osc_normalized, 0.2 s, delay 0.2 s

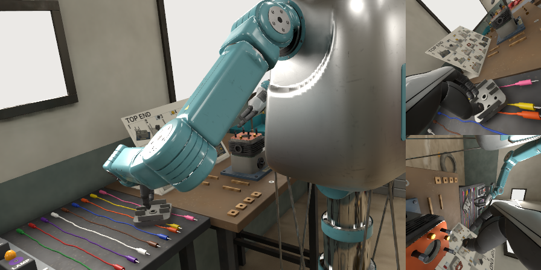R 425 -45 201, 62 33 -71, -46 89 0, 11, tips 15 28 125, 15 65 125, 6 44 75. L 373 376 78, 18 -14 -97, -79 57 -23, 20, tips 15 -29 124, 21 -65 125, 4 -65 125. Base. Camera -462 763 498, 79 -56 -26, -60 -79 -10

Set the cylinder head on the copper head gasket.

[0.000, 0.000, 0.000, 0.000, 0.000, 0.000, 0.76, 0.000, 0.000, 0.000, 0.000, 0.000, 0.000, 0.000, 0.000, 0.000, 0.033, -0.042, 0.000, 0.001, 0.001, -0.025, 0.54, 0.000, 0.000, 0.000, 0.000, 0.000, 0.000, 0.000, 0.000, 0.000, 0.005, 0.005, 0.023]
